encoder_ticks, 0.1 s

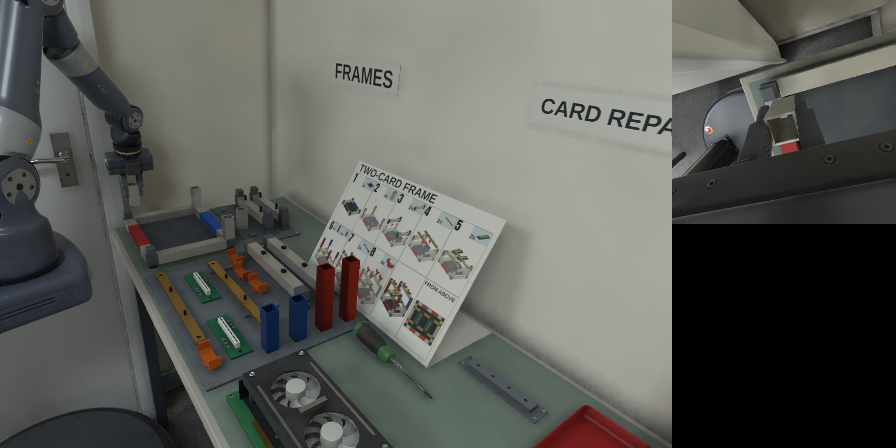R joints -29 31 107 16 36 -61, 390 225 108, 4 20 -98, 98 -20 0, 25. Torso joints 516. Base. Camera -63 -953 547, 68 61 -41, 68 -73 5
1716,2397,3261,2225,2454,1352,25,516,0,0,2048

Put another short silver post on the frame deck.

1673,2407,3271,2232,2428,1385,0,516,0,0,2048
